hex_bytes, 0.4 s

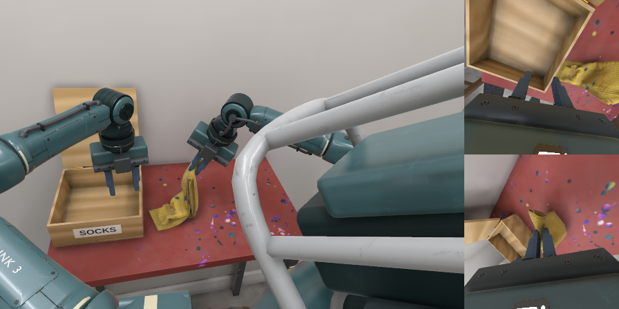R -38 507 629, -41 91 10, 88 42 -21, 7. L -195 511 542, 1 100 0, 91 -1 42, 42. Base. Camera 631, 6 58 81, 99 -11 0

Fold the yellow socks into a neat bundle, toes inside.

863B5B8FA800800800F308008008008008008009D3800800800
